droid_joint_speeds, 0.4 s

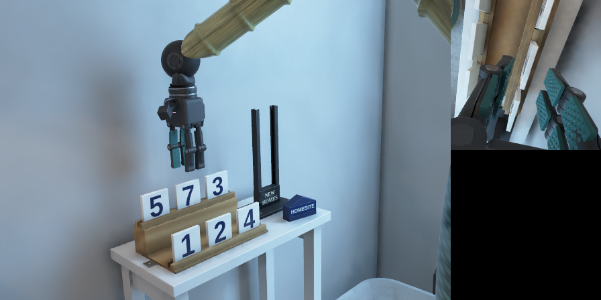R joints 143 14 20 93 -27 -58 124, 794 -178 182, -1 1 -100, 98 -18 -1, 40. Torso joints 479. Camera 80 596 459, 60 -77 -24, -80 -60 -5

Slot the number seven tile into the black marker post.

[-0.02, -0.01, -0.01, 0.00, 0.00, 0.02, 0.00, 0.64, 0.000]
